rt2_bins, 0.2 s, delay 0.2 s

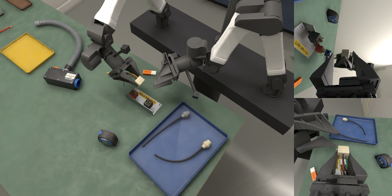R 437 -71 158, -11 75 -65, 99 9 -6, 30. L 396 -18 143, 89 -46 -7, 23 32 92, 60. Camera 756 349 866, -34 -41 -84, -70 71 -6

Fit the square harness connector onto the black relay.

0 121 134 127 123 95 162 188 139 169 120 127 163 148 53
